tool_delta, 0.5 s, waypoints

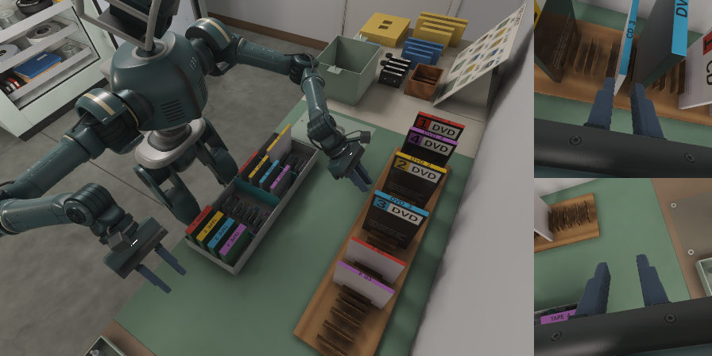R -229 599 218, 58 71 -41, -57 0 -82, 31. L 226 727 518, 59 70 -39, -55 -1 -84, 20. Base. Camera 892, -6 79 61, 100 7 0

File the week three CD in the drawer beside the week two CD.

L500499575500500500500 B500500500
